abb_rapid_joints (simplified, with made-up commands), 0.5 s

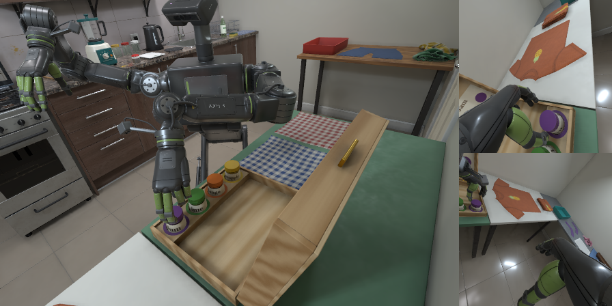R joints 19 104 27 110 105 -93 26, 341 -403 296, 0 0 -100, 100 0 0, 96, tips 15 -12 123, 21 106 124, 4 106 125, -13 107 122, -28 104 102. L joints 93 6 -80 74 55 -89 71, 588 -34 108, 0 0 -100, -100 -9 0, 63, tips 15 -8 124, 24 -85 125, 6 -85 125, -10 -40 66, -22 -39 59. Torso joints 270. Base. Camera 964 151 505, -82 -9 -56, -5 100 -8
T_ROB_R: MoveAbsJ [18.6,104.1,26.6,109.8,105.2,-92.6,25.6], v10, fine, tool0;
T_ROB_R: g_MoveTo 96.0;
T_ROB_R: Set_thumb [14.9,-12.0,123.1];
T_ROB_R: Set_index [21.1,105.6,124.2];
T_ROB_R: Set_middle [3.9,106.3,125.3];
T_ROB_R: Set_ring [-12.6,106.7,121.6];
T_ROB_R: Set_little [-28.2,104.4,102.2];
T_ROB_L: MoveAbsJ [93.0,6.3,-79.6,74.3,54.8,-89.0,70.5], v10, fine, tool0;
T_ROB_L: g_MoveTo 62.7;
T_ROB_L: Set_thumb [15.2,-7.7,124.2];
T_ROB_L: Set_index [23.6,-85.4,125.0];
T_ROB_L: Set_middle [6.0,-85.5,125.5];
T_ROB_L: Set_ring [-9.5,-39.8,65.5];
T_ROB_L: Set_little [-21.6,-39.2,58.7];
Set_torso [269.5];
Set_base [0.0,0.0,0.0];

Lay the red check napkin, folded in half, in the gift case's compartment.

T_ROB_R: MoveAbsJ [18.5,104.3,26.7,109.6,105.3,-92.5,25.5], v10, fine, tool0;
T_ROB_L: MoveAbsJ [95.6,6.6,-79.6,72.7,57.2,-89.2,68.8], v50, fine, tool0;
T_ROB_L: g_MoveTo 62.8;
T_ROB_L: Set_thumb [15.4,-7.0,124.1];
T_ROB_L: Set_index [23.6,-86.0,125.2];
T_ROB_L: Set_middle [5.7,-86.3,125.5];
T_ROB_L: Set_ring [-9.5,-39.8,66.1];
T_ROB_L: Set_little [-21.5,-39.2,59.4];
Set_torso [268.4];
Set_base [0.1,0.0,0.0];
